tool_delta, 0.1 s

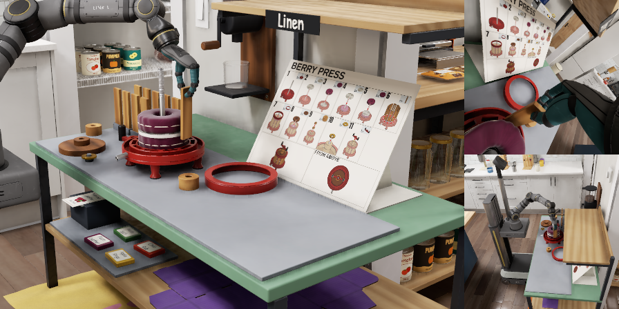R -110 344 1600, -2 100 2, 79 3 -61, 7, tips 13 29 105, 18 48 106, 3 49 105. Base. Camera 558, 0 30 95, 100 0 0

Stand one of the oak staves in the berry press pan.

R500500516500500500493t501504499i500498500m500499500 B500500500
